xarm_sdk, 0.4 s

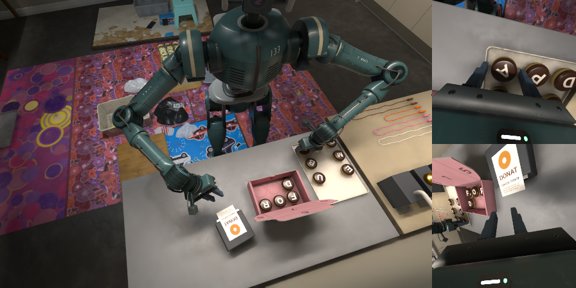R 485 -196 161, 15 55 -82, 22 -83 -52, 30. L 286 266 35, -16 -1 -99, -10 100 1, 66. Base. Camera 688 -209 946, -48 5 -88, 14 99 -2
right.set_servo_cartesian([484.7, -195.5, 161.3, -147.9, -13.8, 6.1])
right.set_gripper_position(232)
left.set_servo_cartesian([285.9, 265.8, 35.1, 179.7, -9.3, -174.4])
left.set_gripper_position(510)
base.move(0.0, 0.0, 0.0)

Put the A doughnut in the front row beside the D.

right.set_servo_cartesian([484.6, -195.6, 161.3, -147.9, -13.8, 6.1])
left.set_servo_cartesian([285.7, 265.1, 27.2, 179.8, -9.3, -174.5])
base.move(-0.1, 0.1, 0.0)
